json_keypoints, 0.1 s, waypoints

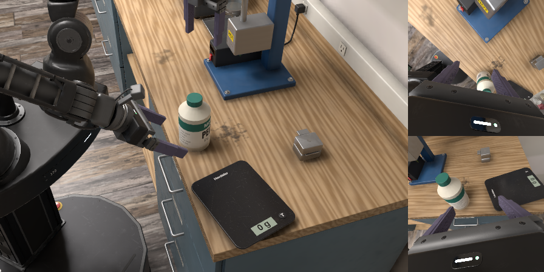R 426 73 145, 43 59 -68, 81 -59 0, 110. L 374 349 249, 0 0 -100, 98 -21 0, 82. Camera 829 -583 919, -30 63 -71, 89 45 2
{"right": {"points": [374.8, 2.0, 226.7, 373.3, 110.9, 144.6, 478.7, 34.8, 144.5]}, "left": {"points": [373.8, 349.6, 369.2, 423.5, 338.7, 249.1, 323.7, 359.7, 249.2]}}

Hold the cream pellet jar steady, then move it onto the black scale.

{"right": {"points": [374.0, 1.0, 218.0, 368.4, 113.2, 140.5, 478.1, 43.4, 140.6]}, "left": {"points": [374.2, 350.0, 368.8, 420.4, 334.7, 248.7, 327.0, 364.4, 249.0]}}
